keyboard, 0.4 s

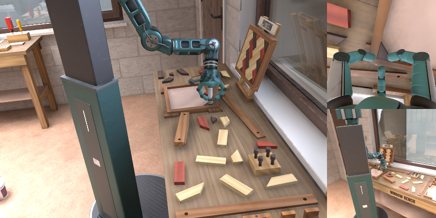R 156 645 1205, 0 100 1, 19 -1 98, 33, tips 0 -25 136, 21 12 137, -22 12 136. Base. Camera 1479, -5 48 88, 100 10 0

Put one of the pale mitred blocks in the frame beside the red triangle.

> d16 r41 s56 q6 z17 thumb 0 -9 2 index 8 5 2 middle -7 4 2
